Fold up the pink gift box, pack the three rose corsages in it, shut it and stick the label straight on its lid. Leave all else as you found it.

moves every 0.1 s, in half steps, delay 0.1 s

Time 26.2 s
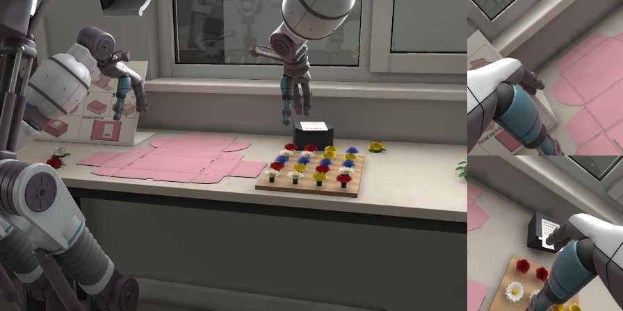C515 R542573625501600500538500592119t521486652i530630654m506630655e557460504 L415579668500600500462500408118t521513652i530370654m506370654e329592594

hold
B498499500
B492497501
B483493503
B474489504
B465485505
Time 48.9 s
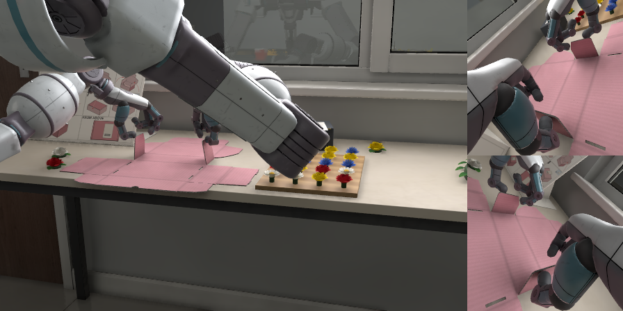C515 R475594631493599512455486588020t527532631i525590635m509554593e524561495 L430596643513599507417515447020t527469630i525410635m508446593e346582537

R460528512504538501500t498496502 L540528490502460501500t498504504e501514480
R464534511502536499500t499496502 L536534491502464499500t498504503e499514481
R475536510502530499500 L526538495502470499500t498503502e505514481
R480538505502524499500t500497501 L519538497502478499500t499502501e502510486
R487532503 L513532497502488499500e493504494
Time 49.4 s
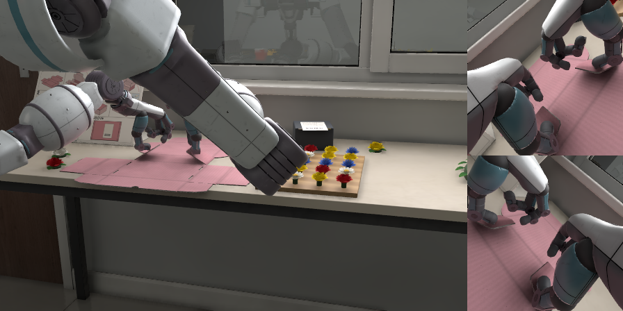C515 R467601634497599515483485597025t524527634i525590635m509554593e514569495 L438604642510599511436515424025t524474635i525410635m508446593e347585532

R491528502500506500500t500498500 L507526498t500501500e485498502
R496518501 L505518497t500501499e491498504
R498508499500500500500 L502508501500500500500
R502494501 L498494501t501501500
R508478500 L491478504
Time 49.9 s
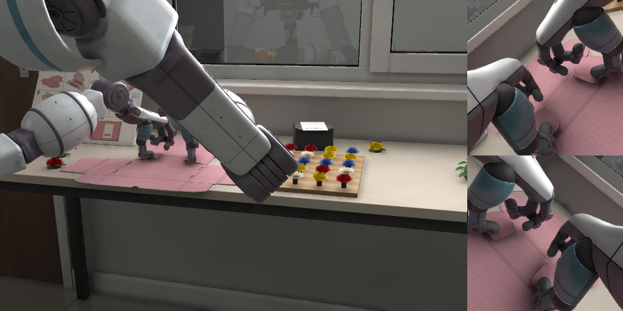C515 R466605635498599515487485598026t523526633i525590635m509554593e513570495 L440607641509599512439515422026t523475633i525410635m508446593e345585533

R518462496 L480460507
R527454491 L471454507t501499500
R536460489t501500500 L464460509
R542472489t500501500 L462470511
R540484490500496500500 L460482512500504500500
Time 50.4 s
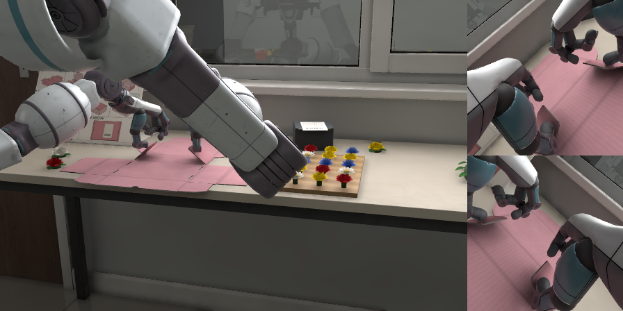C515 R471596633498599516487484598027t524525634i525590635m509554593e517568494 L434598643510599513439516423026t524474634i525410635m508446593e341583535

R536490491500492500500 L464492509500508500500
R531494492500484500500 L467496508500516500500
R532494488500478500500 L467494506500522500500
R544482476500474500500 L452482502498526499500
R550470460499472502500 L436472491498528499500
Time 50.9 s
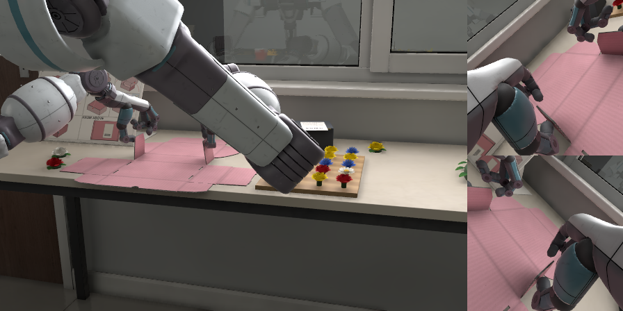C515 R481593630496599516475484595026t524526634i525590635m509554593e527562489 L424595645511599512430516431025t525474634i525410635m508446593e330579538

R545470442499468502500 L431472471500532500500
R528484427499464502500 L437484448500536500500
R510502416498462501500e548482443 L448502432498538499500
R498510413498462501500e542486443 L456512424498538499500
R493516409498462501500 L462516419498538501500
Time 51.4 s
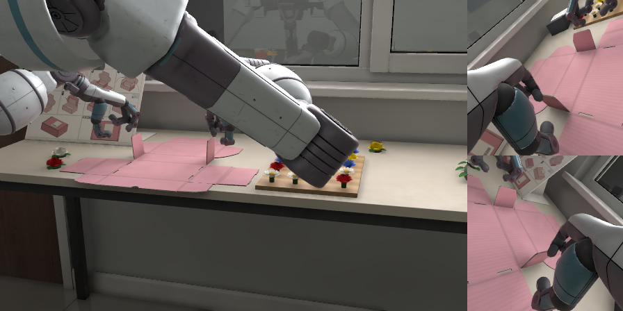C515 R489589615493599514451484585026t524526634i525590635m509554593e538557479 L410591636514599509414516452025t525474634i525410635m508446593e316576536

R491518409498462501500 L462516417498538501500
R489518408498462501500 L462518417496538501500
R489522408498464501500 L463524415496536499500
R488530414498468501500 L468532419498532499500
R484538421498472501500 L473538424498528501500
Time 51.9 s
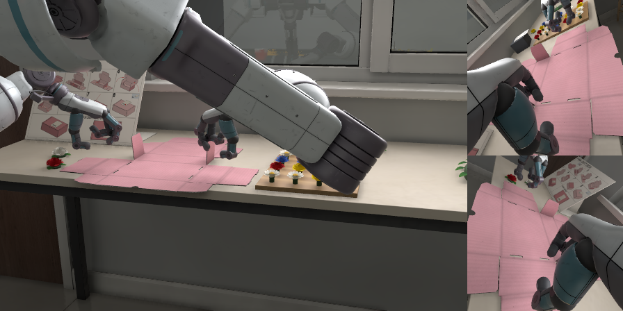C515 R486594590488599511424484563026t524526634i525590635m509554593e546556462 L399596613516599504403516484025t525474634i525410635m508446593e298577525

R481544431498478501500 L479546432498524501500e475512462
R483548442498482499500 L484548442498518499500
R489548462498488499500 L492550461498512499500
R494542484 L496540482
R499534498 L499534496498502501500
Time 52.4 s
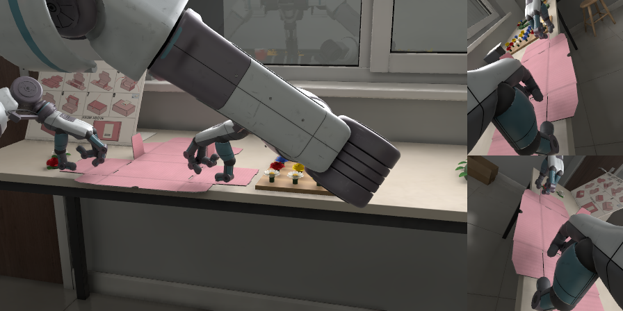C515 R482605575487599509415484550026t524526634i525590635m509554593e546559454 L395607599516599501401516500025t525474634i525410635m508446593e294579517

R500526500 L500528500
R500514500
L502514501t499501501
hold
hold
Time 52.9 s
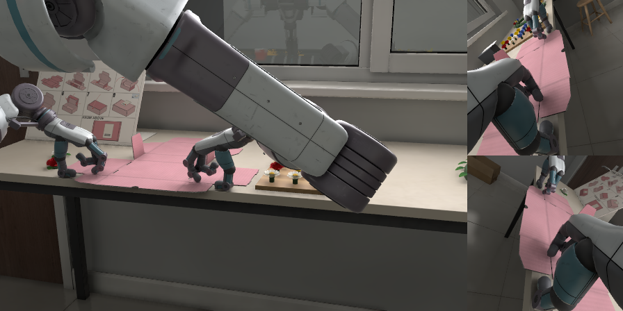C515 R482608575487599508415485550025t524527632i525590635m509554593e546559454 L395610599515599501401515500024t525473632i525410635m508446593e294579517

R484510506 L508510500
R471508509e493506511 L515506500t499502502
R466508510t501499502 L519506499
R475508508 L521508499t499501502
R482510506t501499502 L518508496
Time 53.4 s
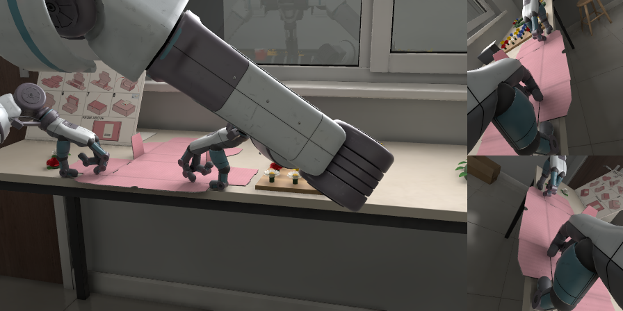C515 R478608576487599508415485550026t524526633i525590635m509554593e545560456 L397609599515599500401515500025t524474633i525410635m508446593e295580517

R484510504t501499501 L518508496
R484506504 L515504498
R487500503t502502500 L515498500t502498500
R487492503 L513492497t502496499
R487486503t502504499 L513486497t502495498
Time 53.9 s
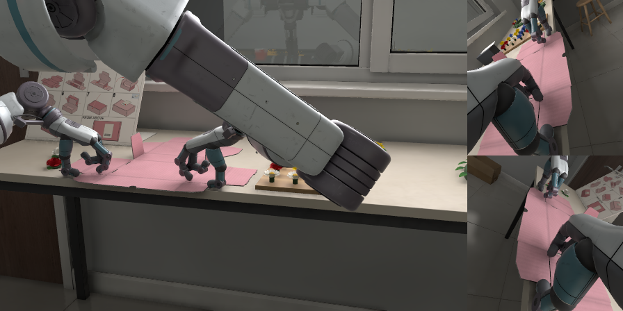C515 R477607577488599507415486550030t523522635i525590635m509554593e544560458 L398609598514599500401514501029t523478636i525410635m508446593e296580518

R484476504501506502500t503506497 L514478495501494498500t502493497
R482470506501512502500t503507496 L518470496501488498500t503492496
R477466508501520502500t503509495 L522468496499478498500t503491495
R472466511501528502500 L528468495499470498500t504490494
R463468513501536502500t504510495 L537470493499464498500t504489494
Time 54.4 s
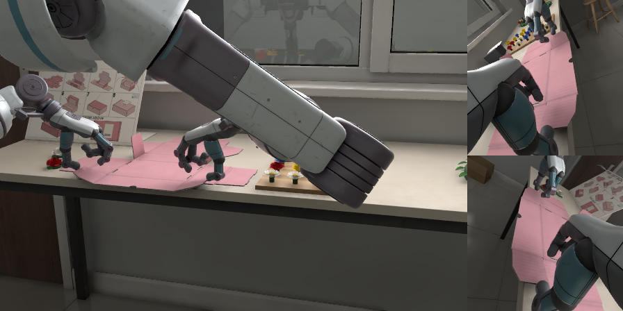C515 R476600578488599509419485557031t523521635i525590635m509554593e546558457 L400601599514599502401514491030t522478635i525410635m508446593e296579518

R457474515501540502500t504510496 L545474493501460498500
R452486518499542502500t504508497 L551486495501458498500t505493498
R451494522501542502500t504505499 L551492495501458498500
R449502521501542502500t502502502 L553500494501460498500t502498502e551542470
R451510520502540501500t500499503 L553508494502460499500t500501503
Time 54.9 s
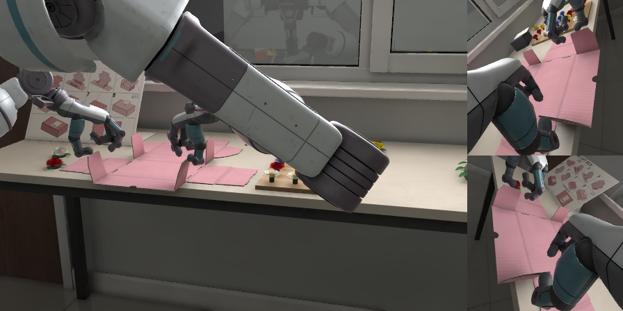C515 R466592582491599512443485581019t527533627i525590635m509554593e541564459 L410594597513599506410514459019t527467627i525410635m508446593e303586515

R452520518502540499500t499497504 L553518494502458499500t499503504
R454522517502540499500t499496505 L550522493502458499500t498504505
R460530512502540499500t498496504e438556506 L542530490502460499500t498504504
R466534512502536499500t498495504 L533534492502464499500t498504503
R473538507502530501500 L526538495502470501500t498503502
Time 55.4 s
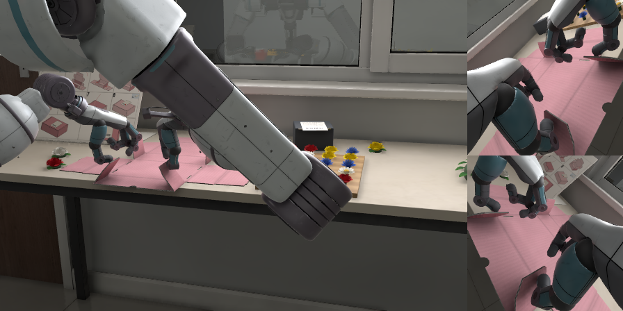C515 R456597586495599514471485594023t526529633i525590635m509554593e529575461 L421598596511599510427515433022t525471633i525410635m508446593e316594507

R480536507502522501500t499497501 L519536497502478501500t499503501
R487534503501514498500 L513532497502486501500
R491528502t500499499 L509526496
R496518501 L504516499
R500508500 L500508500t500500499
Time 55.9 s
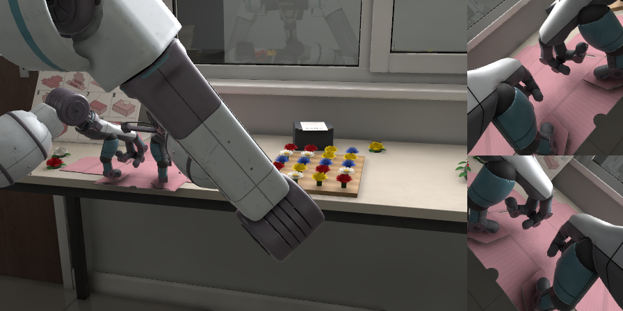C515 R452605587498599515487485598026t523525634i525590635m509554593e519583461 L425607595509599512439516422026t523475634i525410635m508446593e325600499

R504494501t501499500 L498494501
R510478501 L491478504t501500500
R519462497 L482460506
R529456491t501500500 L471456507t501500500
R536460489 L464460509
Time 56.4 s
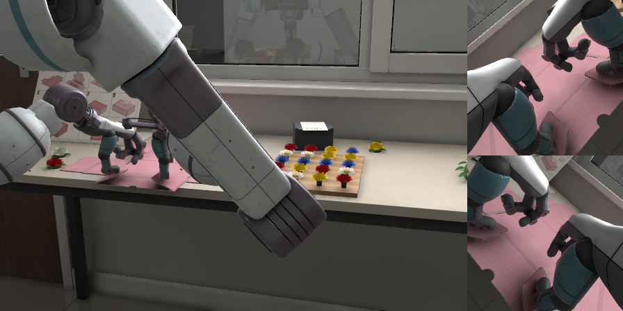C515 R454600587498599515487484598027t524525633i525590635m509554593e522581461 L423602595509599513439516422026t524474634i525410635m508446593e323598502

R540468490t500501500 L460470510
R538480489500496500500 L462482511500504500500
R536490491500492500500 L464490511500510500500
R533496492500484500500 L467496508500516500500
R531494494500480500500 L466498510500522500500
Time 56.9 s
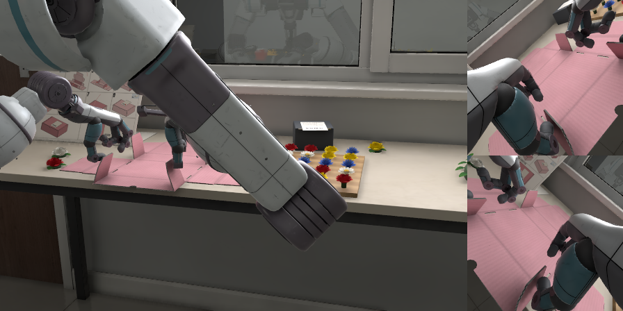C515 R463594584498599516484484597026t524526633i525590635m509554593e529577457 L414596598510599513437516424026t524474633i525410635m508446593e316596504

R523468506499482502500 L451500522498528501500
R515446523499484502500 L436500539498534501500
R492458552500484500500 L430502552498538499500
R472490575498484499500 L435504557499540498500
R458518580494486498500 L449506561499540498500e468456549
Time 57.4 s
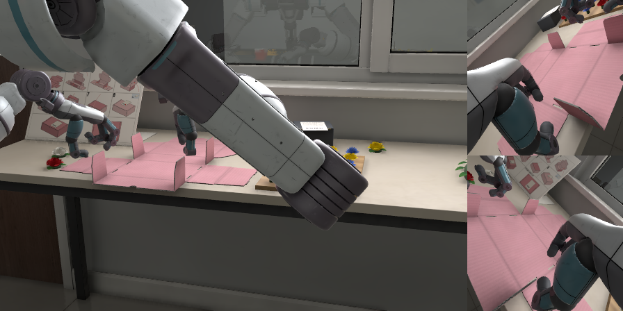C515 R466586590495599515468484593026t524526633i525590635m509554593e534569466 L400595606512599509417515446026t524474633i525410635m508446593e297583513

R458534574490488497500 L460506564500540500500e489462555
R460552558487492494500 L469508562500540500500
R465560545485494494500 L471508563500540500500
R468564535484496491500e460500556 L471510563498540499500
R471562530484496491500e464498550 L469512560500538500500
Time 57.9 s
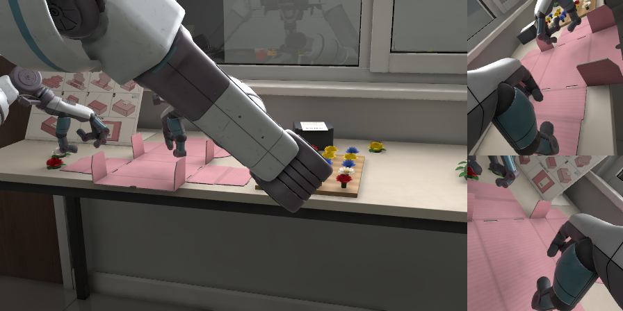C515 R457596605497600505460494591026t524526633i525590635m509554593e524570482 L391597620515599505405515475026t524474633i525410635m508446593e297575525

R480554520489498495500 L463526552500538500500
R492546508 L460542541500534500500
R500534500 L469546525500522500500
R499524498 L485544510499510502500
R499522496 L495538503
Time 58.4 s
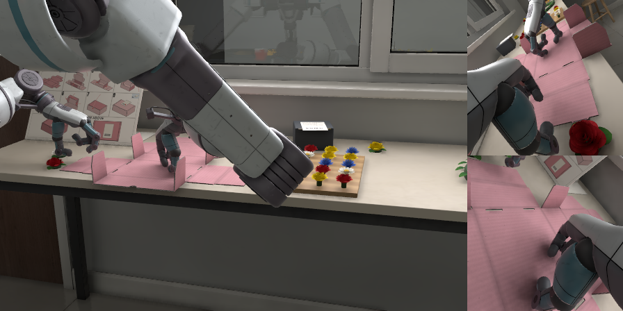C515 R453608610501600497458503591026t524526633i525590634m509554593e518570489 L382605632516599499401516504026t524474633i525410635m508446593e303569537

L499530502
Ri500501503 L499518502502500501500
hold
hold
Ri499501504 L508508502498502499500
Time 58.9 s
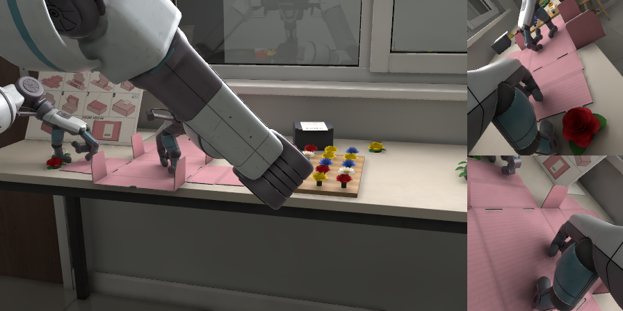C515 R453608610500600499459501591026t524526633i525590633m509554593e518571488 L381610632515599500401515506025t525474632i525410635m508446593e304569537

L514506502498504499500
Ri499502504 L521506499t499500502
Ri499502504 L521506497
L518508496
Ri499503505 L513508497
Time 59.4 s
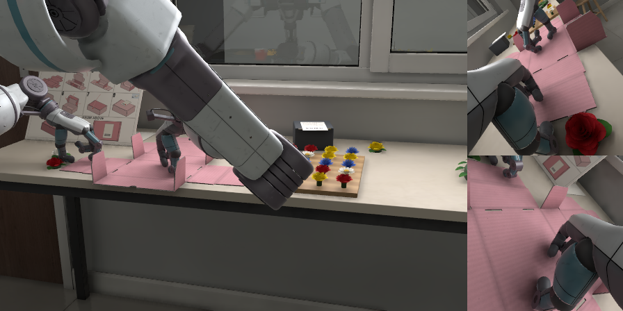C515 R453608610500600499459501591025t524526633i525589634m509554593e518571488 L384609631515599499401515507025t524474633i525410635m508446593e306570539

L511502499t500500501
L508496500
Ri499504504 L508488500t501499500
L508482500t502498499
Ri499505504 L511476499t502497498
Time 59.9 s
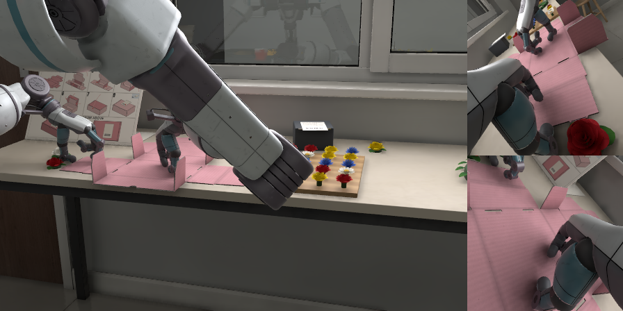C515 R453608610500600499459501591025t524526633i525589635m509554593e518571488 L385608631515599499401515507028t523476635i525410635m508446593e306569539

Ri499506504 L515472498
L520468495t502496497
L524468494t502495497
Ri499507505 L529472493
L529478493
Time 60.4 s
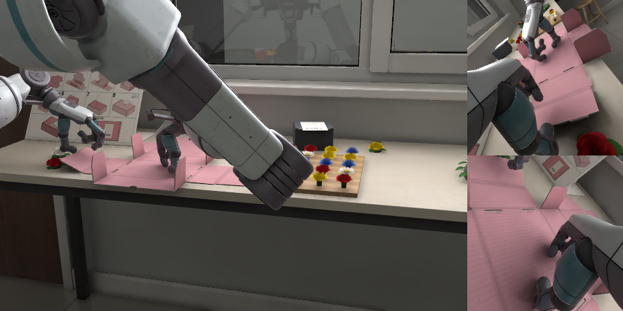C515 R453608610500600499459501591025t524526633i525589635m509554593e518571488 L388599630515599499401515508027t524476634i525410635m508446593e306568540

L513498499t502495498
Ri498508505 L490520506
L470538511
L463544513
L473548509t501498501
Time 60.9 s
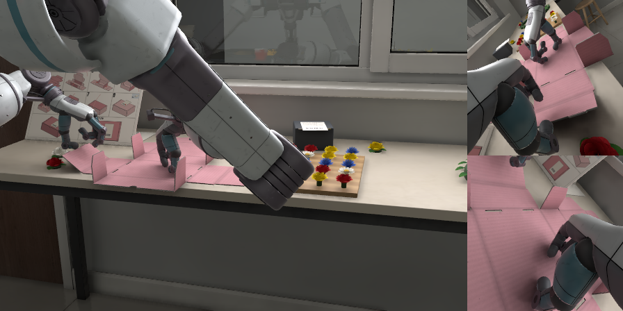C515 R453608609500600499459500591025t524526633i525589635m509554593e518571488 L387600631515599499401515508024t525473632i525410635m508446593e306568540

L488548507t499502501
Ri498508504 L508534500t499503501
L521512497t499503501
Ri498509504 L524492494
L522476496
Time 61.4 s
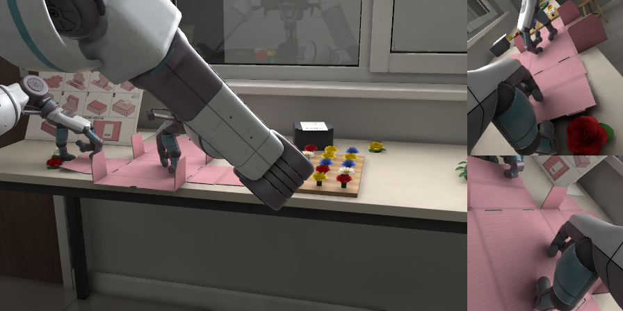C515 R453608609500600499459500591025t524526633i525589635m509554593e518571488 L386608631515599499401515507026t524475633i525410635m508446593e306570538

L529460493
Ri498510504 L537446491t500498499
L546442490t500497499
L551442487
Ri498510505 L555444488500496500500t501497499
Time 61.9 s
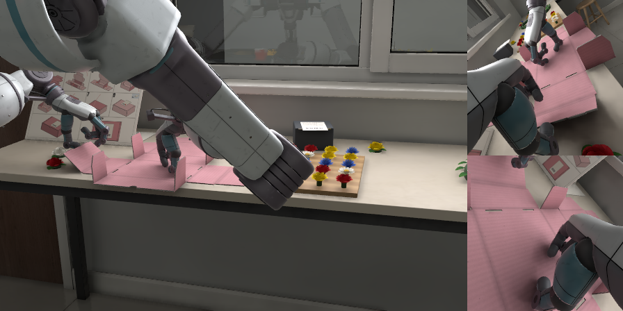C515 R453608609500600499459501591026t524526633i525590635m509554593e518571488 L391597629515599499401515507027t524475633i525410635m508446593e307568541

L555444488500492500500
L548458490498486499500
L540470496499482498500
L535478499501480498500t500499500
L536480497501480498500
